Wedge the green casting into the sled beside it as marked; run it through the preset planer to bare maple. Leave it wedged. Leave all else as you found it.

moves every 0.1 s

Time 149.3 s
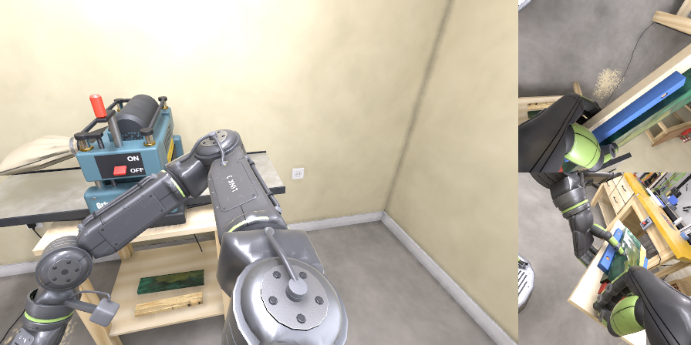C530 R417630289500600500457500410000t513543621i524548624m504550626r490541560l478540554e480558357 L403632256410490542510401497030t516472624i522427626m505427626r488428622l473431609e416604173 E420530

B497489497
B497489497
Lt500469487 B497490497
B497490498
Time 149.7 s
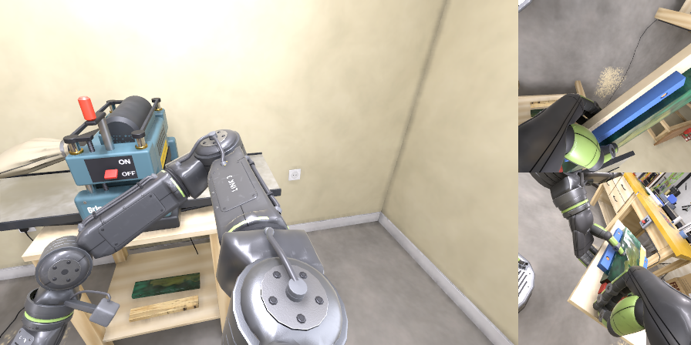C530 R417630289500600500457500410000t513543621i524548624m504550626r490541560l478540554e480558357 L403632256410490542510401497030t516472624i522427626m505427626r488427622l473430609e416604173 E420530

B497490498
B497490497
B497491497
B497491498
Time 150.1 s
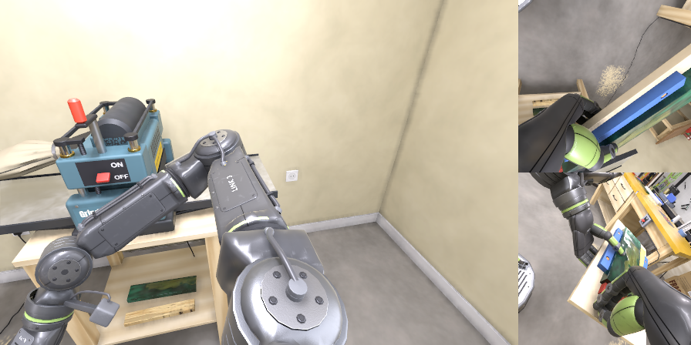C530 R417630289500600500457500410000t513543621i524548624m504550626r490541560l478540554e480558357 L403632256410490542510401497030t516472624i522427626m505427626r488427622l473430609e416604174 E420530

B498491498
B498491498
B498492497
B497493498
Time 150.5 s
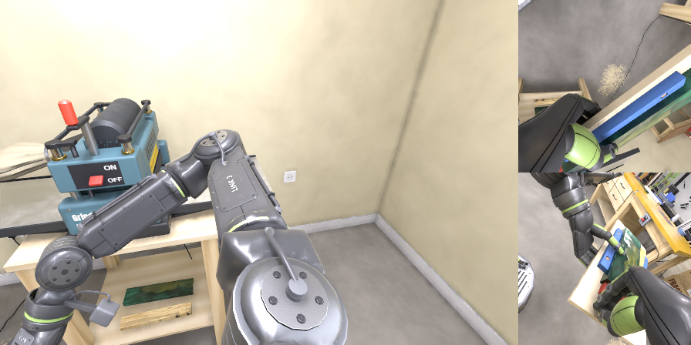C530 R417630289500600500457500410000t513543621i524548624m504550626r490541560l478540554e480558357 L403632256410490542509401497030t516472624i522427626m505427626r488427622l473430609e416604173 E420530

B498493498
B498493498
B498494498
B498495499
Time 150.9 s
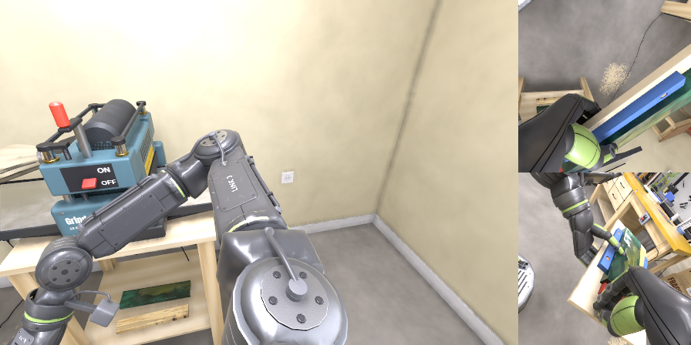C530 R417630289500600500457500410000t513543621i524548624m504550626r490541560l478540554e480558357 L403632256410490542510401497030t516472624i522427626m505427626r488427622l473430609e416604173 E420530

B499495499
B499496499
B499496499
B499497499
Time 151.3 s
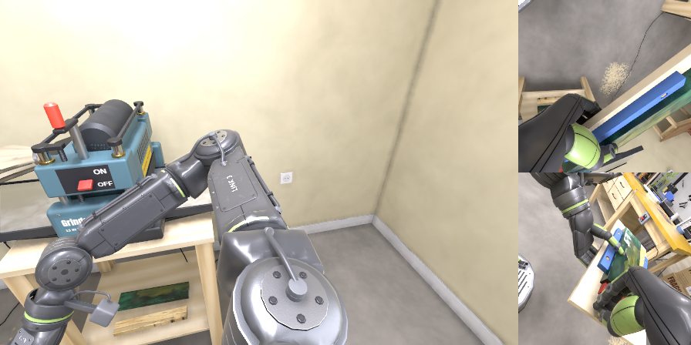C530 R417630289500600500457500410000t513543621i524548624m504550626r490541560l478540554e480558357 L403632256410490542509401497030t516472624i522427626m505427626r488427622l473430609e416604173 E420530

B499497499
hold
hold
hold
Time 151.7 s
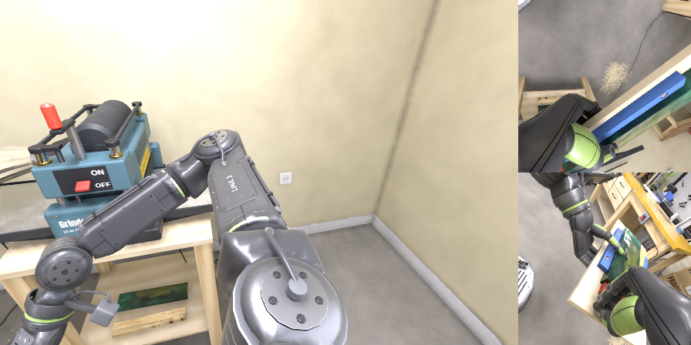C530 R417630289500600500457500410000t513543621i524548624m504550626r490541560l478540554e480558357 L403632256410490542510401497030t516472624i522427626m505427626r488427622l473430609e416604173 E420530

B499498500
B498495499
B497490497
Ll501502500 B496485495
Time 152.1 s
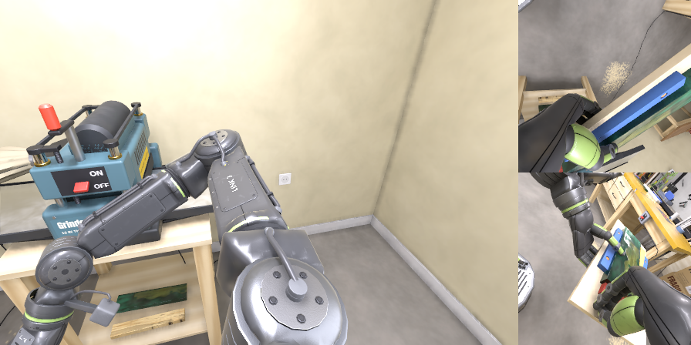C530 R417630289500600500457500410000t513543621i524548624m504550626r490541560l478540554e481558358 L403632257410490542509401496030t516472624i522427626m505427626r488427622l473430609e417604175 E420530

B494480495
B493475494
B491471492
Ll500501500 B490467491
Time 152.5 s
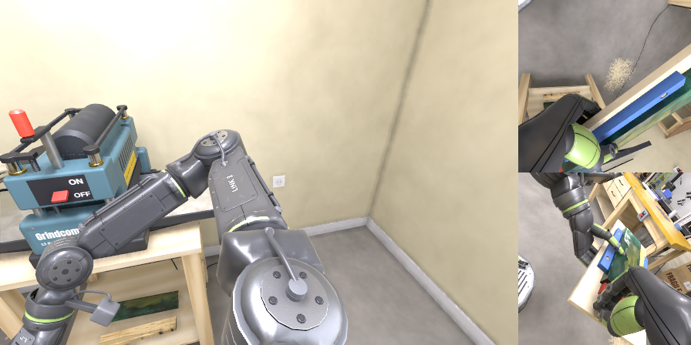C530 R417630289500600500457500410000t513543621i524548624m504550626r490541560l478540554e481558357 L403632257410490542509401497030t516472624i522427626m505427626r488427622l473430609e417604174 E420530

Lt500469487 B489464490
B488460489
B486456488
B485452488
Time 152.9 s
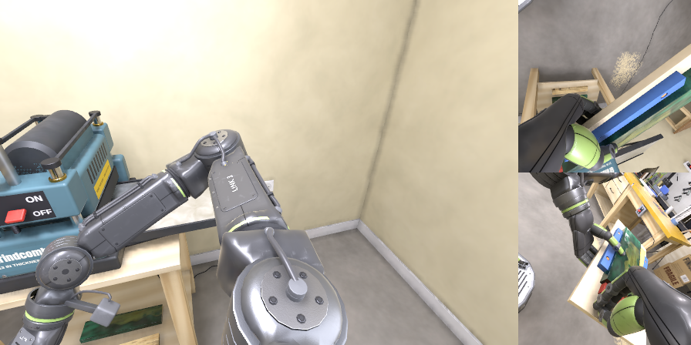C530 R417630289500600500457500410000t513543621i524548624m504550626r490541560l478540554e481558358 L403632257410490542509401496030t516472624i522427626m505427626r488427622l473430609e417604174 E420530

B484449487
B483447485
B482444484
B482442484
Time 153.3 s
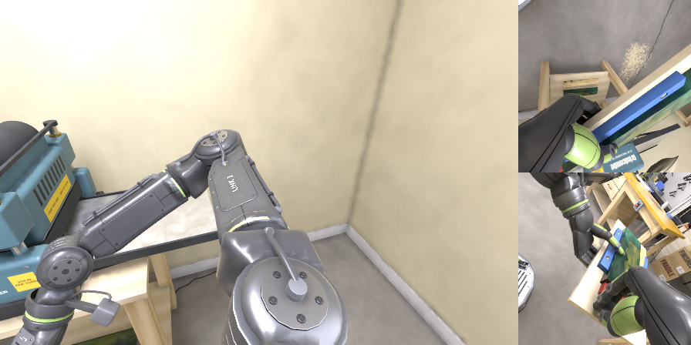C530 R417630289500600500457500410000t513543621i524548624m504550626r490541560l478540554e480558357 L403632256410490542509401497030t516472624i522427626m505427626r488427622l473430609e416604174 E420530

B482440484
B481439484
B480437483
Lt499469487 B480436483
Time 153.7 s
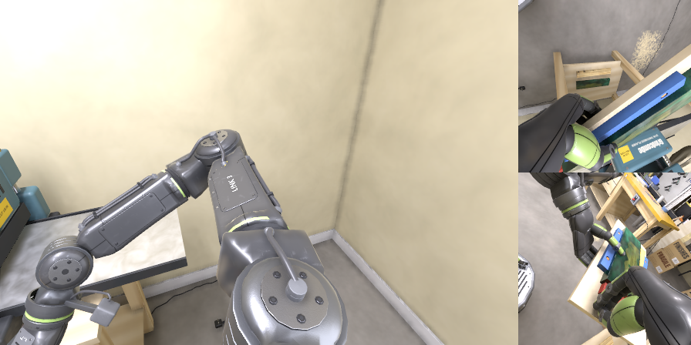C530 R417630289500600500457500410000t513543621i524548624m504550626r490541560l478540554e481558357 L403632256410490542509401497030t516472624i522427626m505427626r488427622l473430609e417604174 E420530

B480436483
B480436483
B480436483
B480437483
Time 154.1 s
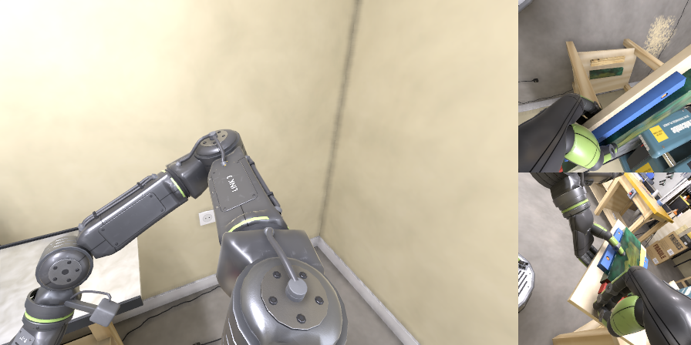C530 R417630289500600500457500410000t513543621i524548624m504550626r490541560l478540554e480558357 L403632256410490542509401497030t516472624i522427626m505427626r488427622l473430609e416604173 E420530

B480438483
Lm500515495 B481439483
B481440484
B482442485
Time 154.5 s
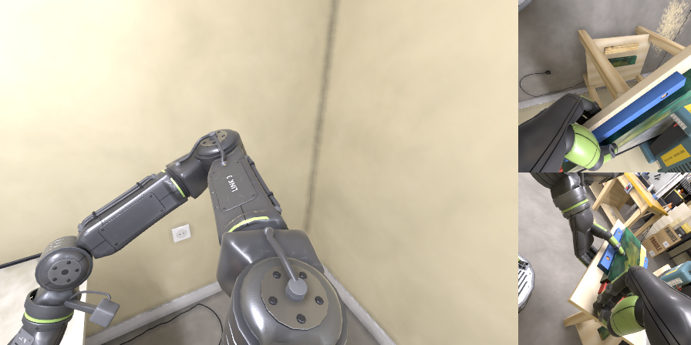C530 R417630289500600500457500410000t513543621i524548624m504550626r490541560l478540554e480558357 L403632256410490542509401496030t516472624i522427626m504427626r488427622l473430609e416604173 E420530

Lt500469487 B483445485
Lm500515496 B484448485
B484450487
B486454488
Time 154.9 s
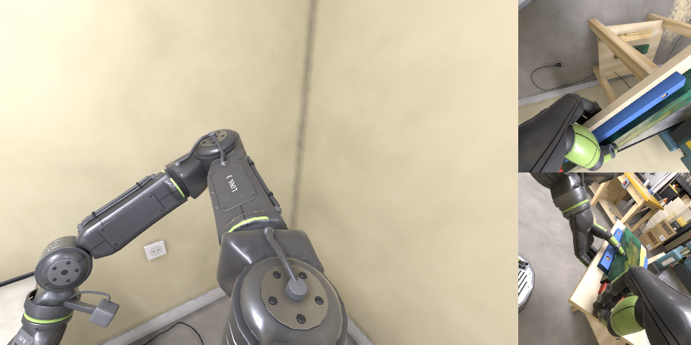C530 R417630288500600500457500410000t513543621i524548624m504550626r490541560l478540554e480558356 L403632256410490542509401497030t516472624i522427626m504427626r488427622l473430609e416604173 E420530

Ll500502500 B487457489
B488461489
B489464490
B490469491
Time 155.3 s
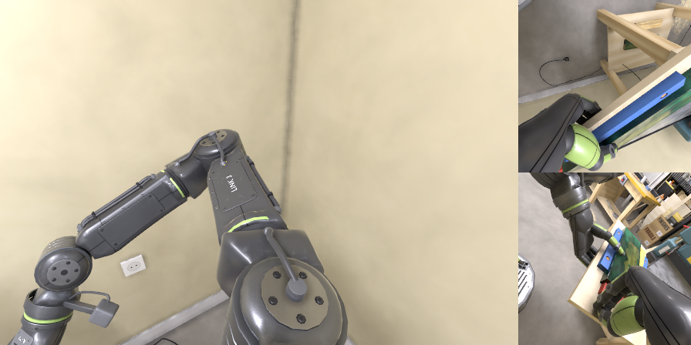C530 R417630288500600500457500410000t513543621i524548624m504550626r490541560l478540554e479558356 L403632256410490542510401497030t516472624i522427626m504427626r488427622l473430609e416604173 E420530

B492473493
B493477494
Rt499499501 Lr500504499 B494482495
B496487497
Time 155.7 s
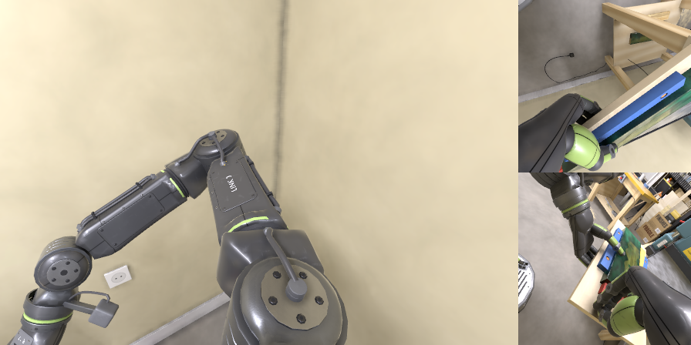C530 R417630288500600500457500410000t513543621i524548624m504550626r490541560l478540554e479558356 L403632256410490542510401497030t516472624i522427626m504427626r488427622l473430609e416604173 E420530

Rm501500500 B498492498
B499496499
hold
B500501499
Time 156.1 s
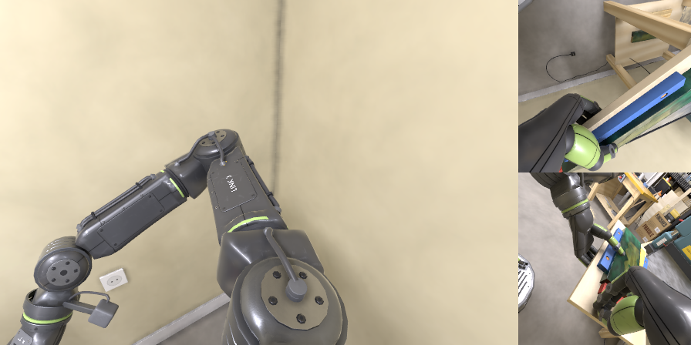C530 R417630288500600500457500410000t513543621i524548625m505550626r490541560l478540554e480558356 L403632256410490542509401497030t516472624i521427626m504427626r487427622l473430609e416604173 E420530

B501502498
Rt500498500m500501500 B502502497
B502503496
Rm499501500 B502503495
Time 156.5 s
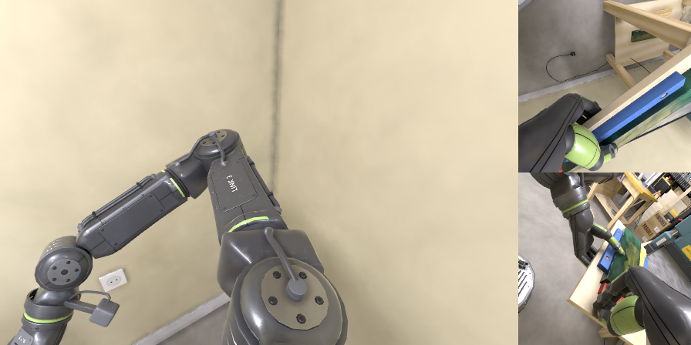C530 R417630289500600500457500410000t513543621i524548625m505550626r490541560l478540554e480558357 L403632256410490542510401497030t516472624i521427626m504427626r487427622l473430609e416604173 E420530

Ll500502500 B502504494
B503505493
B503506492
B503506492
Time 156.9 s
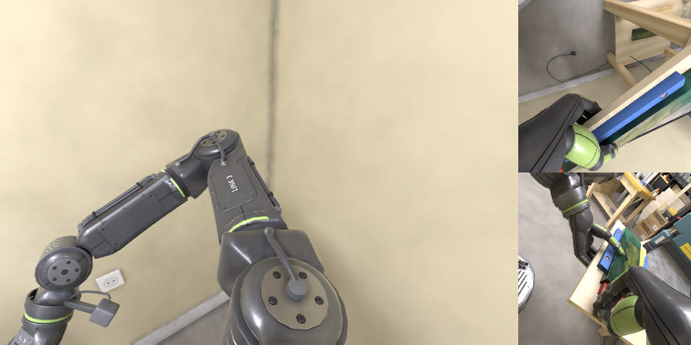C530 R417630289500600500457500410000t513543621i524548624m504550626r490541560l478540554e480558357 L403632256410490542510401497030t516472624i521427626m504427626r487427622l472430610e416604173 E420530

Rm501500500 Ll500503500 B504506491
B504507490
B504507490
B504508489
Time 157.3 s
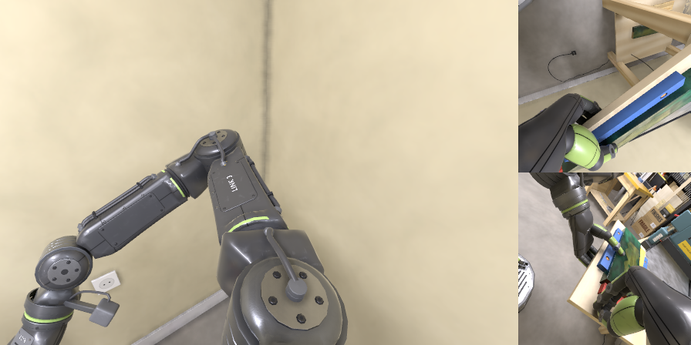C530 R417630289500600500457500410000t513543621i524548624m505550626r490541560l478540554e480558357 L403632256410490542510401497030t516472624i521427626m504427626r487427622l472431610e416604173 E420530

Ll500503499 B505508489
Lt499469487 B505509488
B505509488
B505509487
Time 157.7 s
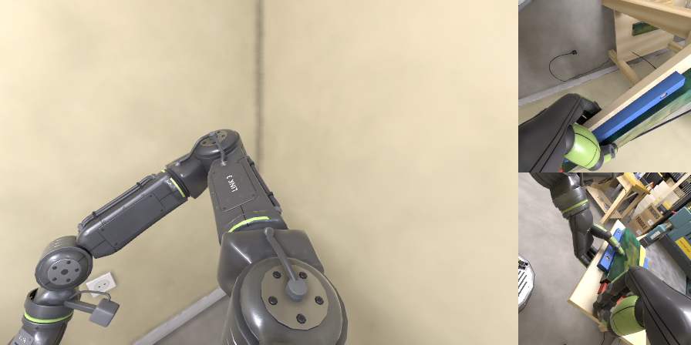C530 R417630289500600500457500410000t513542621i524548625m505550626r490541560l478540554e480558357 L403632256410490542510401497030t516472624i521427626m504427626r487427621l472431609e416604173 E420530

Ll501502500 B506509487
B506509487
B506510487
Ll500502500 B505510486
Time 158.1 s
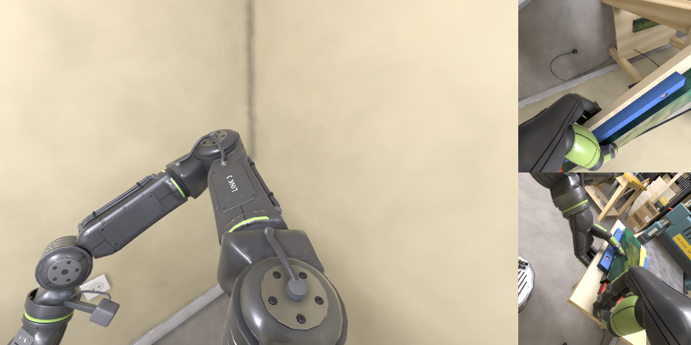C530 R417630289500600500457500410000t513542621i524548624m505550626r490541560l478540554e480558357 L403632256410490542510401497030t516472624i521427626m504427626r487427621l473431609e416604173 E420530

B505509486
B505509487
B506509487
B506509487
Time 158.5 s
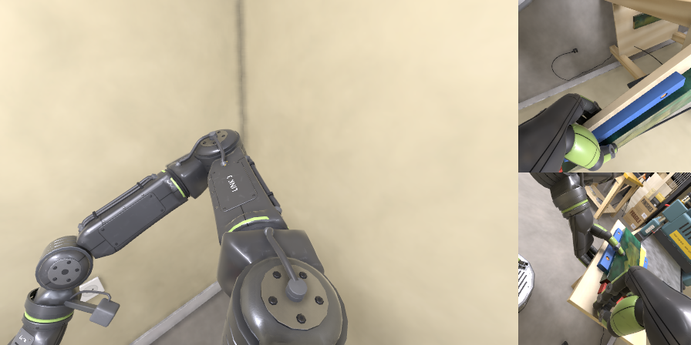C530 R417630289500600500457500410000t513542621i524548624m505550626r490541560l478540554e480558357 L403632256410490542510401497030t515472624i521427626m504427626r487427622l472431609e416604174 E420530

B505509488
B505509488
Rm500499500 B505509488
B505508488
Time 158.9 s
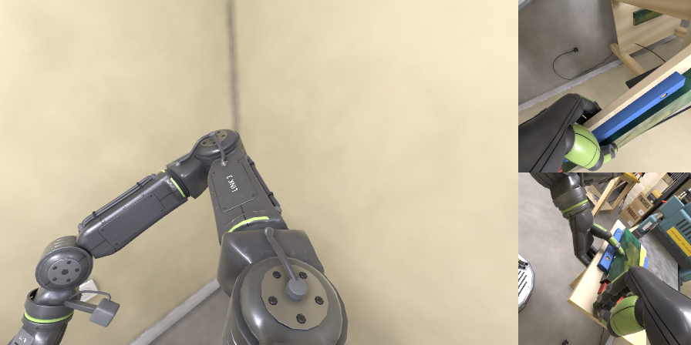C530 R417630289500600500457500410000t513542621i524548624m505550626r490541560l478540554e480558357 L403632256410490542510401497030t515472624i521427626m504427626r487427622l472430609e416604174 E420530

Rt499499501 B504508489
B504507490
B504507491
B503506492
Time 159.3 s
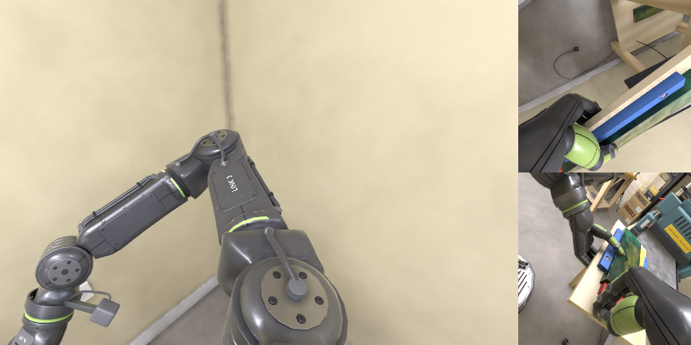C530 R417630289500600500457500410000t513542622i524548625m505550626r490541560l478540554e480558357 L403632256410490542510401497030t515472624i521427626m504427626r487427622l472430609e416604174 E420530

B503506492
Rt500499500 B503505493
B503504493
B502504494
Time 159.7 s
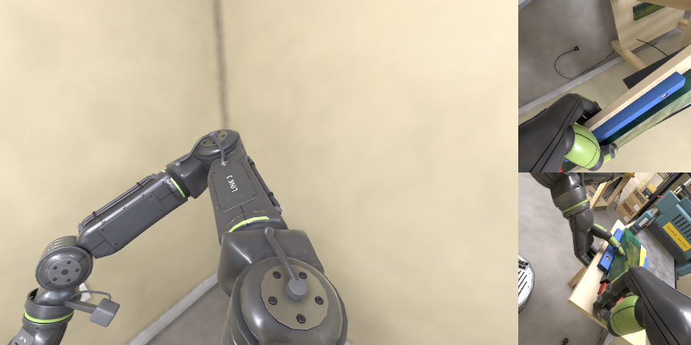C530 R417630289500600500457500410000t513542621i524548625m505550626r490541560l478540554e480558357 L403632256410490542509401497030t515472624i521427626m504427626r487427622l472430609e416604174 E420530

B502503495
B502503497
B501502498
B500501498
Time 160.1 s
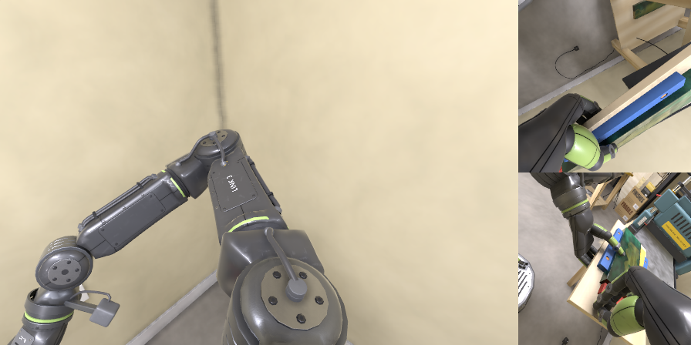C530 R417630289500600500457500410000t513542621i524548625m505550626r490541560l478540554e480558357 L403632256410490542509401497030t515472624i521427626m504427626r487427622l472430609e416604174 E420530

hold
B500500499
B501501499
B501502498
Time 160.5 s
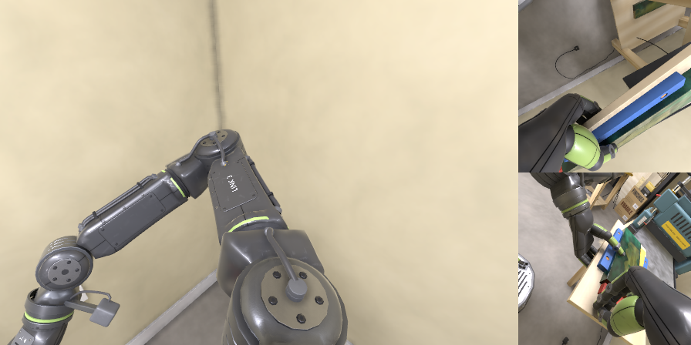C530 R417630289500600500457500410000t513542621i524548624m505550626r490541560l478540554e480558357 L403632256410490542510401497030t515472624i521427626m504427626r487427622l472430609e416604173 E420530

Lr500504500 B501503497
B502503496
B502503495
Lr500505499 B502504494
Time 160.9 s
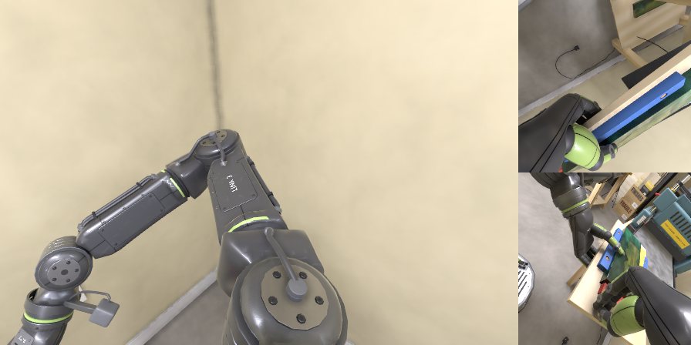C530 R417630289500600500457500410000t513542621i524548625m505550626r490541560l478540554e480558357 L403632256410490542509401496030t515472624i521427626m504427626r487427622l472430609e416604174 E420530

B503505493
B504506493
B504506492
B503506491
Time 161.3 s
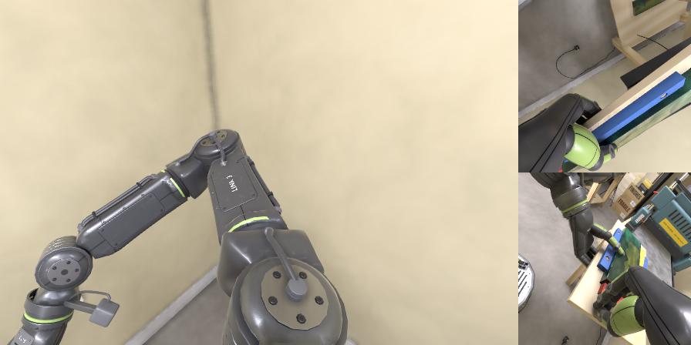C530 R417630289500600500457500410000t513542621i524548625m505550626r490541560l478540554e480558357 L403632256410490542509401497030t515472624i521427626m504427626r487428622l472431609e416604173 E420530

B504507490
B504508490
B505508489
B505508488
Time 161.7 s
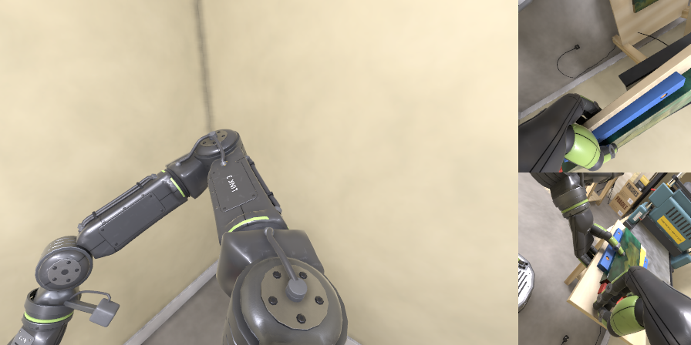C530 R417630289500600500457500410000t513542621i524548625m505550626r490541560l478540554e480558357 L403632256410490542510401497030t515472624i521427626m504427626r487428622l472431609e416604173 E420530

B505508488
B505509488
B505509487
B505509487
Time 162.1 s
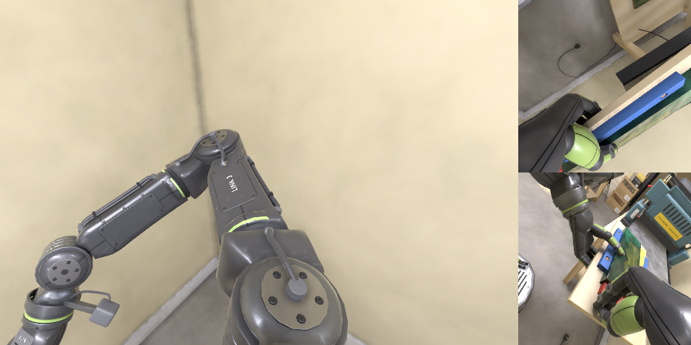C530 R417630289500600500457500410000t513542621i524548625m505550626r490541560l478540554e480558357 L403632256410490542509401497030t515472624i521427626m504427626r487428622l472431609e416604173 E420530

B505509487
B506510487
B506510486
B505509487
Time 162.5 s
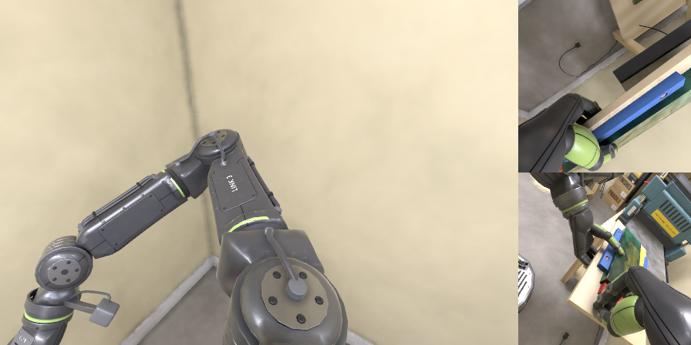C530 R417630289500600500457500410000t513542621i524548625m505550626r490541560l478540554e480558357 L403632256410490542509401497030t515472624i521427626m504427626r487428622l472431609e416604174 E420530

B505509487
B505509487
B506509487
B505509488
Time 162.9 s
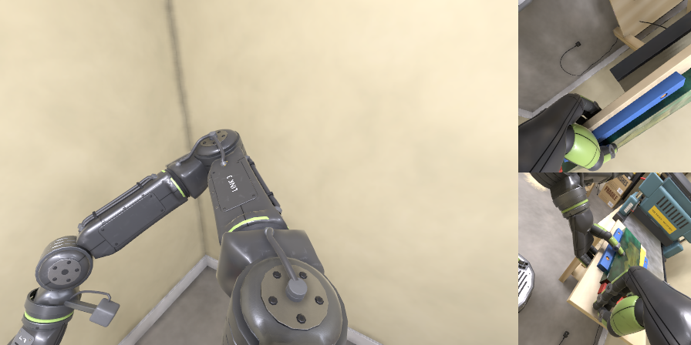C530 R417630289500600500457500410000t513542621i524548625m505550626r490541560l478540554e480558357 L403632256410490542510401497030t515472624i521427626m504427626r487428622l472431609e416604174 E420530

B505509488
B505509488
Ll500502500 B505508489
B504507490
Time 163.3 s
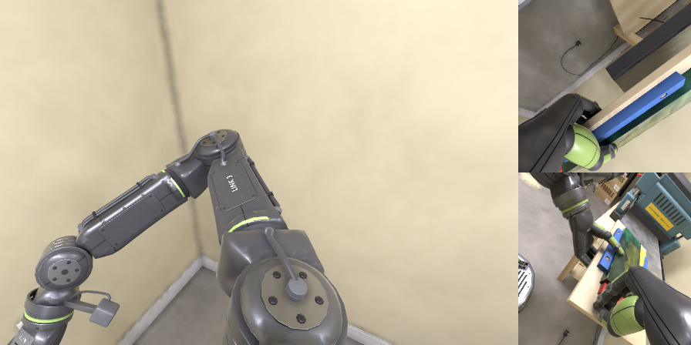C530 R417630289500600500457500410000t513542621i524548625m505550626r490541560l478540554e480558357 L403632256410490542509401497030t515472624i521427626m504427626r487428622l472430609e416604174 E420530

B504507490
Ll500503500 B504507490
B504506491
B503505493
